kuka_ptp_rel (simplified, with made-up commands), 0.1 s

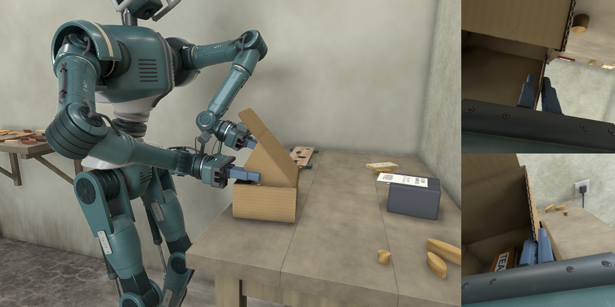R joints 53 43 -104 114 -43 -79 113, 494 -144 107, 100 6 -7, 6 -100 -2, 3. L joints 101 -4 -140 116 -155 94 149, 468 35 128, 93 6 -36, -7 100 -1, 12. Torso joints 468. Base. Camera 747 -858 346, -40 89 -23, 91 41 -1

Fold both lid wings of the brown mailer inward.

R: GRIP(0.0)
L: PTP_REL {A1 0.02, A2 -0.18, A3 0.43, A4 1.07, A5 0.34, A6 1.21, A7 0.21}
L: GRIP(15.5)
